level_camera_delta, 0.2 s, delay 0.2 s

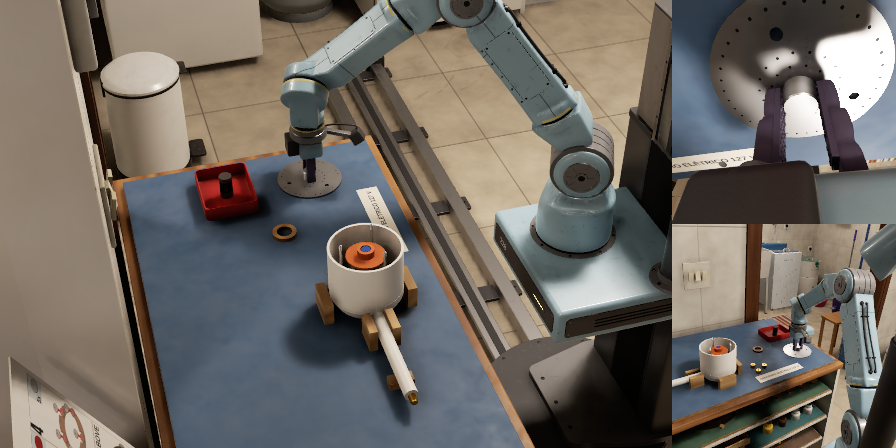R -87 1260 1728, 0 100 0, -24 0 97, 22. Camera 2172, -2 62 78, 100 3 0

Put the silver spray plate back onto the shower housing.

R501477497500500500478
